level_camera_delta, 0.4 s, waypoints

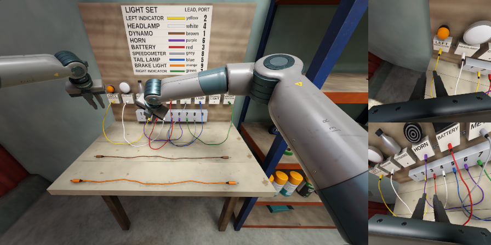R -177 315 568, -31 73 60, 85 49 -16, 23. L -451 260 606, -23 82 53, 92 0 40, 23. Base. Camera 448, 0 51 86, 100 0 0

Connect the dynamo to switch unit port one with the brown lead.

R651528483483555484500 L503541432499441500500 B500500500
